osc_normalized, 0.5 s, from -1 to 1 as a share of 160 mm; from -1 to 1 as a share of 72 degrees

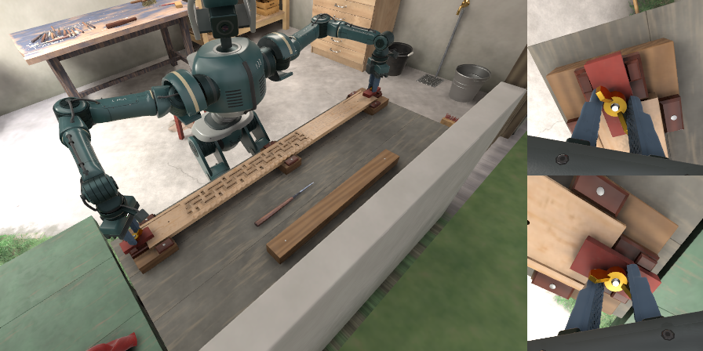R 294 -572 879, 0 0 -100, 70 -72 0, 26. L 290 582 878, 0 0 -100, 88 -47 0, 25. Base. Camera 899 -539 1576, -55 41 -73, 65 76 -6

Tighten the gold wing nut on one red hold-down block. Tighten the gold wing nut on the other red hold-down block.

[0.000, 0.002, 0.000, -0.001, -0.001, 0.068, -0.15, 0.000, 0.000, 0.000, -0.001, 0.000, 0.069, -0.15, 0.000, 0.000, 0.000]
